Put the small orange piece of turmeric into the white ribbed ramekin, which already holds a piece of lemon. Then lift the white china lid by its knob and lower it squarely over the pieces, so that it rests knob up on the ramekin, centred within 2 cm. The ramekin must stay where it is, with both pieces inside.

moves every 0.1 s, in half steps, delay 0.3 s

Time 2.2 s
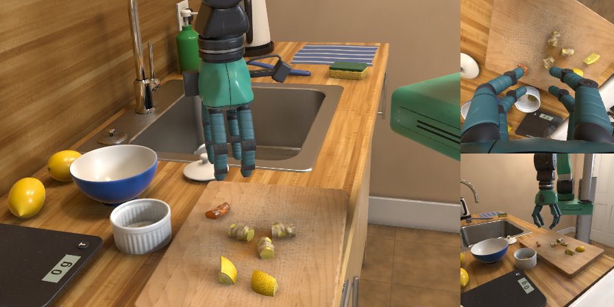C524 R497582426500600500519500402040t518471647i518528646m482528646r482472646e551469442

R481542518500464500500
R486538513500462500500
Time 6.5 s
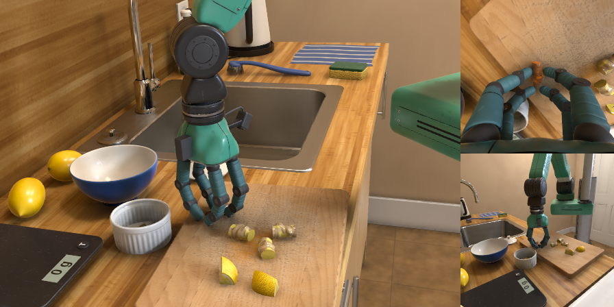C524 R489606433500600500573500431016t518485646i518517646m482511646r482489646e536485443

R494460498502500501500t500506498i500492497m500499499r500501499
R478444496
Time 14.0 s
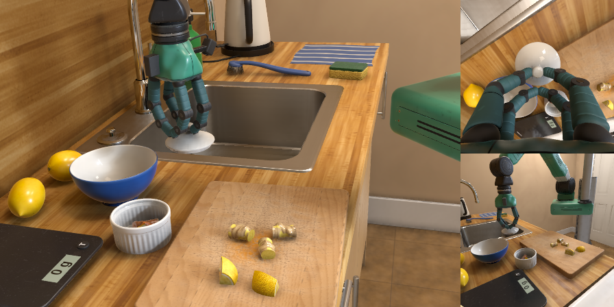C524 R476585467500600501573501431014t518486646i518516646m482507643r482496643e538480463

R461504399
R462512403
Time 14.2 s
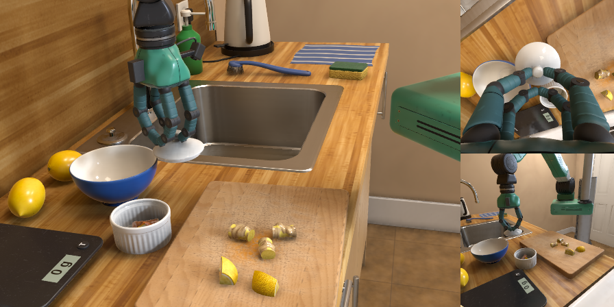C524 R471584456500600501572501431014t518486646i518516646m482507643r482496643e536482458

R467520415
R475528438
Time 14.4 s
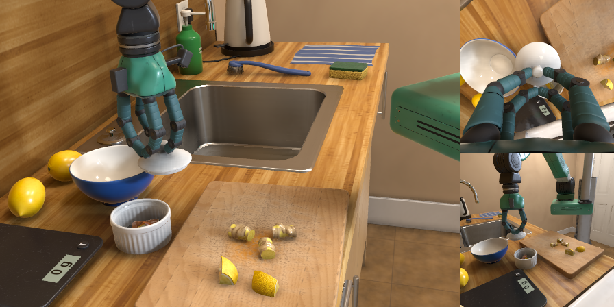C524 R466584443500600501572501431014t518486646i518516646m482507643r482496643e534486452

R485534463
R492530483
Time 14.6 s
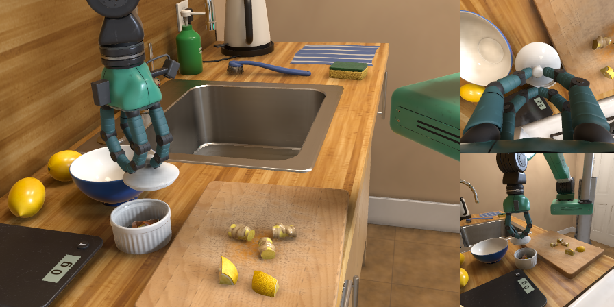C524 R463585435500600501573501431014t518486646i518516646m482507643r482496643e531491446

hold
hold
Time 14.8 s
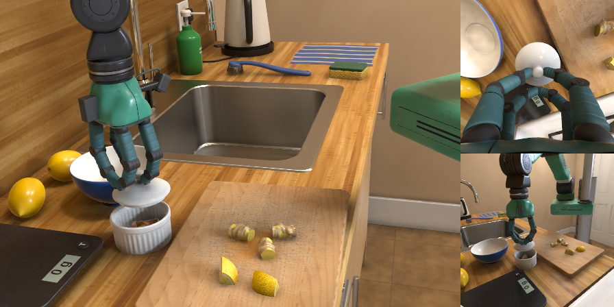C524 R460588427500600501573501431014t518486646i518516646m482507643r482496643e529496442

hold
hold
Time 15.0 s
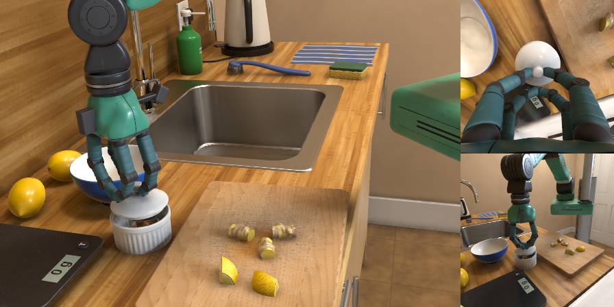C524 R459591425500600501573500431014t518486646i518516646m482507643r482496643e527499441

R500502500
R500508500
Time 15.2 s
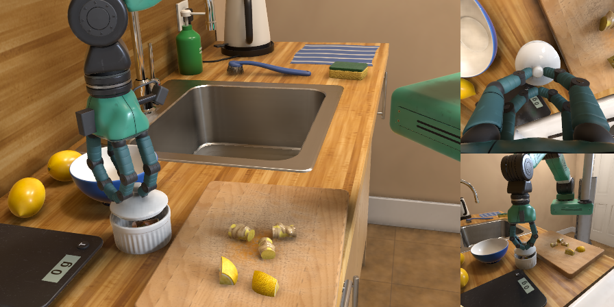C524 R459591425500600501573500431014t518486646i518516646m482507643r482496643e527500440

R500510500
R500512500
R500512500
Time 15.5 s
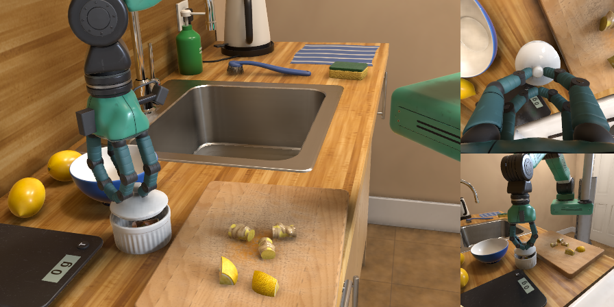C524 R459591426500600500573500431014t518486646i518516646m482507643r482496643e527499441

R500512500
R500512500
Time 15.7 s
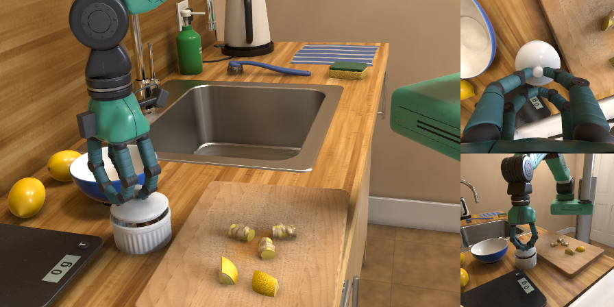C524 R459593425500600500573500431014t518486646i518516646m482507643r482496643e527500440

R500512500
R500508500
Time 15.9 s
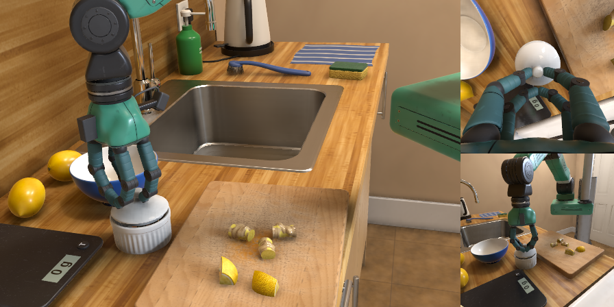C524 R459594425500600500573500431014t518486646i518516646m482507643r482496643e527501440

R500500500
hold
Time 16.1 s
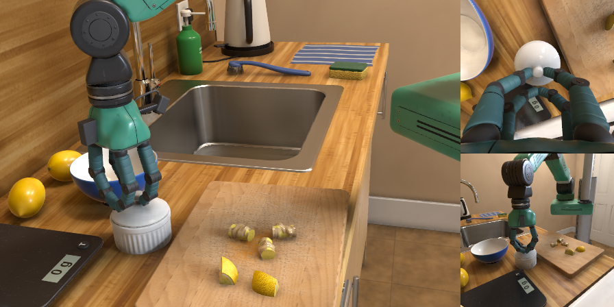C524 R459595425500600500573500431014t518486646i518516646m482507643r482496643e526501440

R500500500
hold
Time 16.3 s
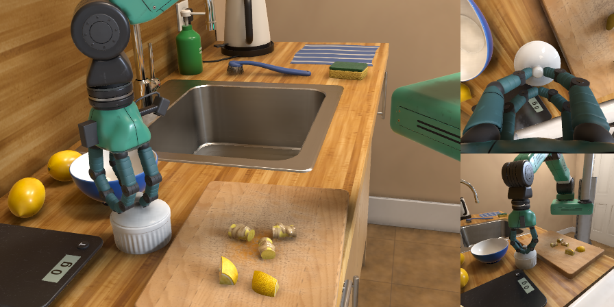C524 R459596426500600501573501431014t518486646i518516646m482507643r482496643e526502440

hold
hold
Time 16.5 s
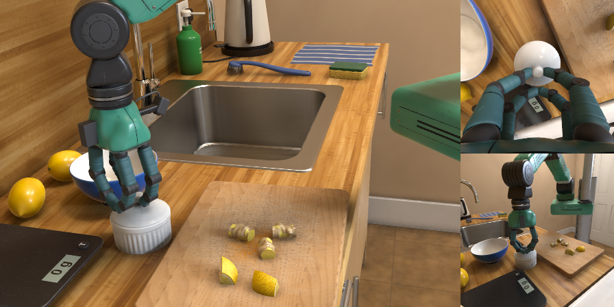C524 R459595426500600501573500431014t518486646i518516646m482507643r482496643e526501440

R500498500t500510496i500485494m500491496r500509496
R500496500t500502499i500497499m500498499r500502499
R500490500t500498500i500502500m500502500r500498500
R500480500t500496500i500504500m500504500r500496500
R500466500t500493500i500507500m500509501r500489501
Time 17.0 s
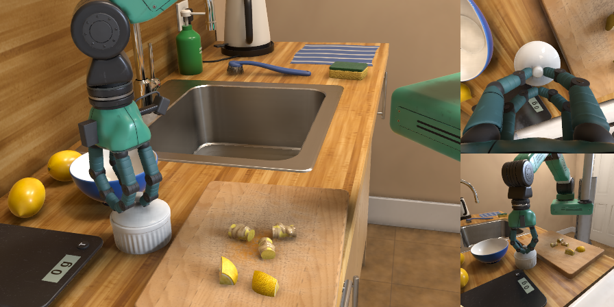C524 R459595426500600501573500431014t518486646i518516646m482507643r482496643e526501440

R502452501498500499500t500480500i500520500m500522503r500475503
R508438502t500475500i500524500m500530503r500468503
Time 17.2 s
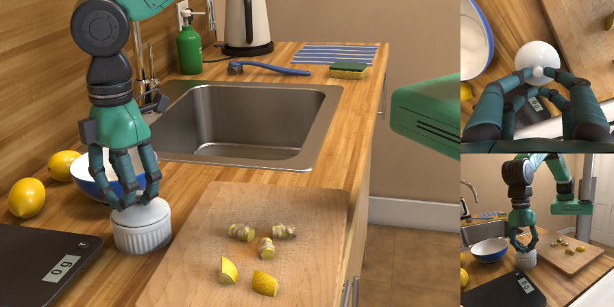C524 R459594426500600500573500431018t518484647i518518646m482508643r482494643e526501440

R517428505t500481500i500518500m500525502r500474502
R527430507m500516501r500484501
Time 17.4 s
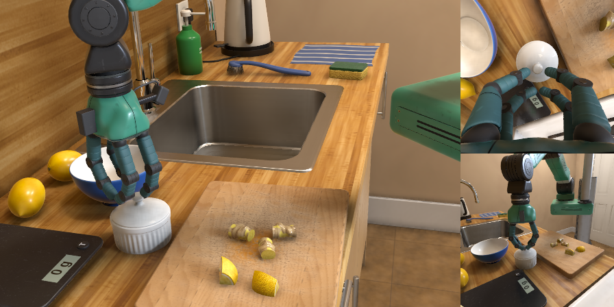C524 R459591426500600500573500431022t518482646i518520646m482511643r482491643e527499441

R533436507m500507500r500493500
R531450506
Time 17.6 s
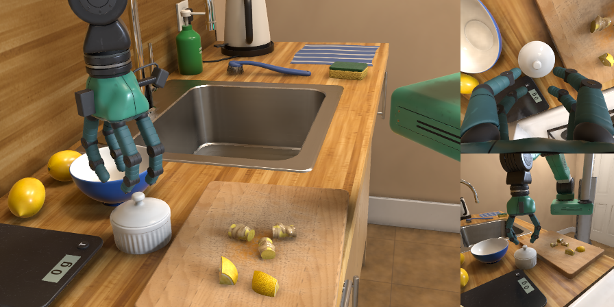C524 R460583426500600500573500431059t518462647i518537647m482532647r482469646e529496441

R523464506r500498500
R514480504m500501500
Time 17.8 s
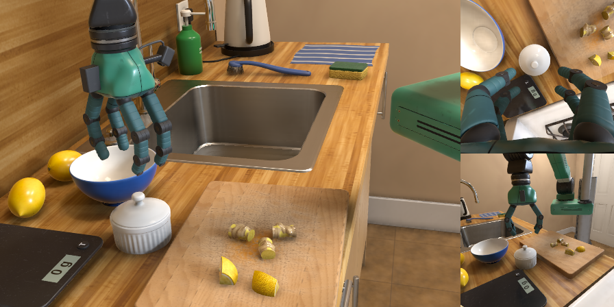C524 R462577426500600500573500431068t518458647i518542647m482540647r482461647e532490442

hold
hold
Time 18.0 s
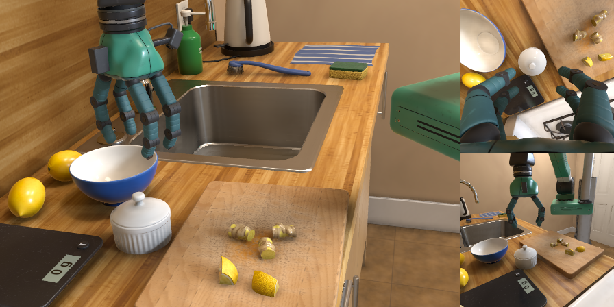C524 R466572427500600500572500431069t518458647i518542646m482542647r482458647e536485443

hold
hold
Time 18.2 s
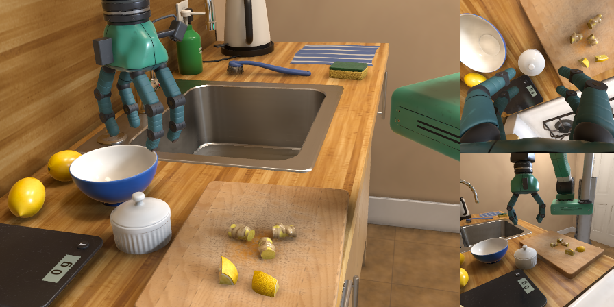C524 R468569427500600500573500431069t518457647i518542646m482542647r482457647e538483443

hold
hold
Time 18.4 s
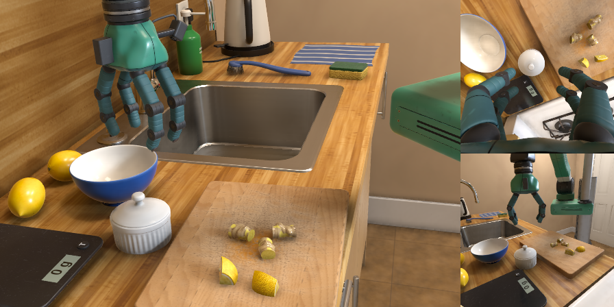C524 R468569427500600500573500431069t518457647i518542646m482543647r482457647e538482443

hold
hold
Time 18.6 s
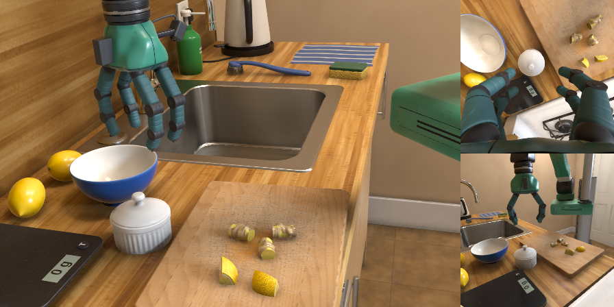C524 R468569427500600500573500431069t518457647i518542646m482543647r482457647e538483443

hold
hold
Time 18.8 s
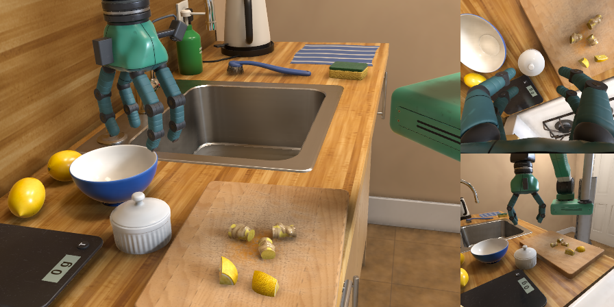C524 R468569427500600500573500431069t518457647i518542646m482543647r482457647e538483443

hold
hold
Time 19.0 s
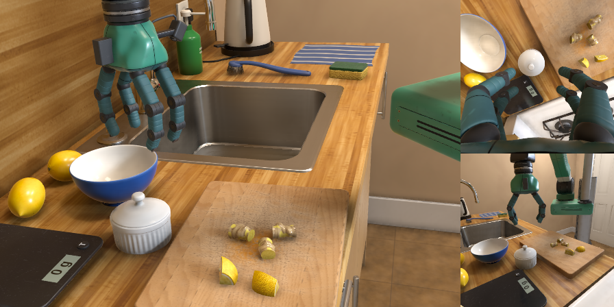C524 R468569427500600500573500431069t518457647i518542646m482543647r482457647e538483443

done
